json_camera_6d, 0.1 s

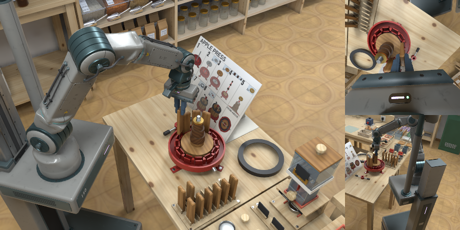R 29 -17 1314, 0 72 69, -89 -31 32, 11. Base. Camera 1936, 0 -72 -70
{"arm": {"position": [0.029, -0.017, 1.314], "rotation": [-0.448, 0.619, -0.645, -0.894, -0.310, 0.324], "gripper": 0.011}, "base": [0.000, 0.000, 0.000]}

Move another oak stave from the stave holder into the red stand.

{"arm": {"position": [0.026, -0.008, 1.338], "rotation": [-0.464, 0.621, -0.632, -0.886, -0.321, 0.335], "gripper": 0.000}, "base": [0.000, 0.000, -0.001]}
